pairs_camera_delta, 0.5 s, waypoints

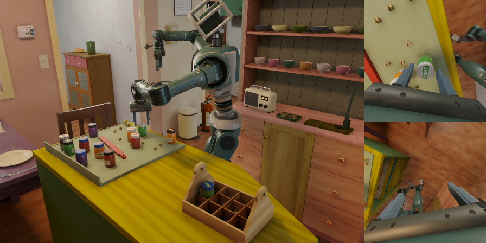R -155 -365 1939, 1 94 34, 10 -34 93, 110. L -219 10 1557, 1 94 35, 98 -8 18, 56. Base. Camera 624, -1 -94 -34

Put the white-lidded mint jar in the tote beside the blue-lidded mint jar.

R: position x=+0 y=+0 z=+0 | L: position x=+0 y=+5 z=+1 rotation rx=+0.0 ry=-0.1 rz=+0.0 grip=-24 | base forward=+0 left=+0 turn_left=+0.0
